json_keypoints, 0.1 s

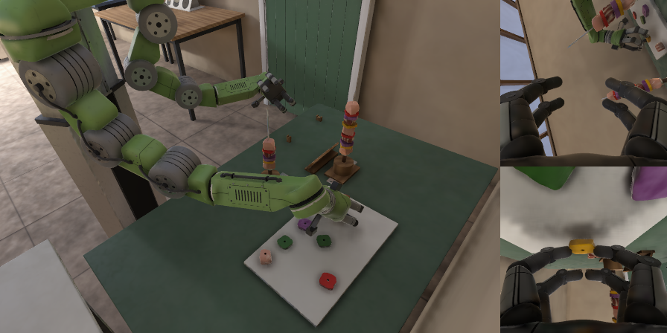R 691 -83 43, 33 62 -71, -88 48 0, 28, tips 18 -23 131, 18 21 131, -18 9 127, -18 -9 127. L 464 188 214, 41 -87 28, 62 4 -79, 60, tips 18 38 139, 18 -38 138, -18 -38 138, -18 38 139. Base. Camera 649 -670 670, -26 72 -65, 96 28 -7
{"right": {"points": [650.6, -157.5, 128.4, 711.9, -94.4, 43.4, 669.8, -71.6, 43.4], "thumb": [18.2, -22.8, 131.2], "index": [18.4, 21.1, 130.7], "middle": [-18.4, 9.3, 126.6], "ring": [-18.4, -9.1, 126.8]}, "left": {"points": [414.1, 292.1, 180.4, 488.5, 189.7, 182.4, 438.9, 186.4, 245.5], "thumb": [18.4, 38.2, 138.6], "index": [18.4, -38.1, 138.4], "middle": [-18.4, -38.1, 138.5], "ring": [-18.4, 38.2, 138.6]}, "base": [0.0, 0.0, 0.000]}

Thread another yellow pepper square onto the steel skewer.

{"right": {"points": [645.6, -153.7, 153.0, 701.5, -88.1, 67.9, 672.6, -71.8, 68.0], "thumb": [18.3, -15.8, 127.4], "index": [18.4, 10.0, 126.3], "middle": [-18.4, 8.4, 126.7], "ring": [-18.4, -8.8, 126.9]}, "left": {"points": [414.0, 292.1, 180.4, 488.3, 189.7, 182.5, 438.9, 186.4, 245.4], "index": [18.4, -38.1, 138.5], "ring": [-18.4, 38.1, 138.6]}, "base": [0.1, -0.2, 0.000]}
